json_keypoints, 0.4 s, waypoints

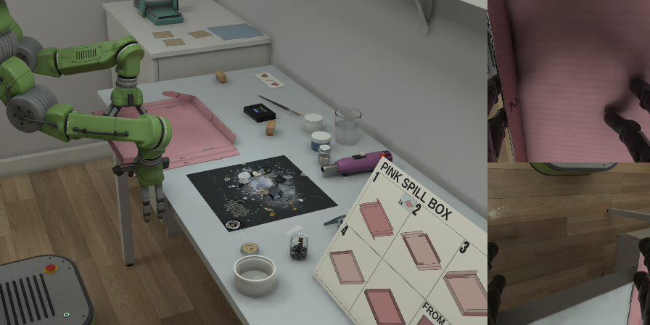R 367 -319 743, 1 42 -91, 2 91 42, 126, tips 18 -74 147, 18 74 147, -18 74 146, -18 -74 146. L 413 10 771, -10 0 -100, 100 -1 -10, 115, tips 19 64 147, 18 -66 149, -18 -66 149, -18 45 147. Base. Camera -48 -1785 1651, 38 79 -48, 90 -43 1
{"right": {"points": [365.7, -369.9, 851.6, 365.7, -385.3, 711.9, 368.6, -252.9, 773.8], "thumb": [18.4, -74.0, 146.5], "index": [18.4, 74.2, 147.0], "middle": [-18.4, 74.5, 146.4], "ring": [-18.4, -74.0, 146.2]}, "left": {"points": [424.7, 10.2, 890.9, 480.1, 9.6, 764.9, 346.1, 11.1, 778.0], "thumb": [19.0, 64.2, 146.6], "index": [18.4, -66.5, 148.6], "middle": [-18.4, -66.1, 148.8], "ring": [-18.4, 45.1, 147.0]}, "base": [0.0, 0.0, 0.000]}

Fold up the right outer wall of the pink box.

{"right": {"points": [366.9, -368.5, 817.8, 366.5, -383.8, 678.3, 369.6, -251.8, 739.9], "thumb": [18.4, -73.3, 147.0], "index": [18.4, 74.2, 147.2], "middle": [-18.4, 74.0, 147.1], "ring": [-18.4, -74.1, 146.2]}, "left": {"points": [426.5, 11.9, 879.7, 468.8, 11.5, 752.5, 350.4, 12.9, 769.4], "thumb": [18.9, 54.3, 148.5], "index": [18.4, -57.5, 151.0], "middle": [-18.4, -57.3, 151.1], "ring": [-18.4, 40.4, 147.4]}, "base": [0.5, -0.1, 0.000]}
